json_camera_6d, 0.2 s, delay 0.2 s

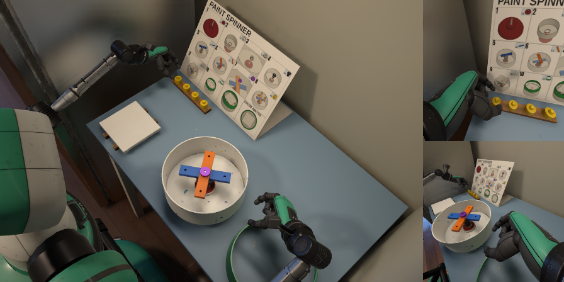R 114 183 977, -61 23 76, 32 -80 50, 27, tips 15 18 124, 15 75 125, 6 43 74, -10 40 66, -22 39 60. L -133 -254 1366, 55 61 57, -35 79 -50, 23, tips 15 -20 124, 15 -73 125, 6 -44 74, -10 -40 66, -21 -39 60. Base. Camera 1096, 1 -53 -85
{"right": {"position": [0.114, 0.183, 0.977], "rotation": [-0.723, -0.553, -0.415, 0.324, -0.801, 0.502], "gripper": 0.027, "thumb": [0.015, 0.018, 0.124], "index": [0.015, 0.075, 0.125], "middle": [0.006, 0.043, 0.074], "ring": [-0.010, 0.040, 0.066], "little": [-0.022, 0.039, 0.060]}, "left": {"position": [-0.133, -0.254, 1.366], "rotation": [0.757, -0.070, -0.649, -0.354, 0.792, -0.498], "gripper": 0.023, "thumb": [0.015, -0.020, 0.124], "index": [0.015, -0.073, 0.125], "middle": [0.006, -0.044, 0.074], "ring": [-0.010, -0.040, 0.066], "little": [-0.021, -0.039, 0.060]}, "base": [0.000, 0.000, 0.000]}

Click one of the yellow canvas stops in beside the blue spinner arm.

{"right": {"position": [0.114, 0.184, 0.977], "rotation": [-0.722, -0.553, -0.415, 0.324, -0.801, 0.502], "gripper": 0.027, "thumb": [0.015, 0.017, 0.125], "index": [0.015, 0.075, 0.125], "middle": [0.006, 0.044, 0.074], "ring": [-0.010, 0.040, 0.066], "little": [-0.021, 0.039, 0.060]}, "left": {"position": [-0.135, -0.259, 1.370], "rotation": [0.755, -0.089, -0.650, -0.338, 0.796, -0.502], "gripper": 0.023, "thumb": [0.015, -0.020, 0.124], "index": [0.015, -0.073, 0.125], "middle": [0.006, -0.044, 0.074], "ring": [-0.010, -0.040, 0.066], "little": [-0.021, -0.040, 0.059]}, "base": [0.000, 0.000, 0.000]}
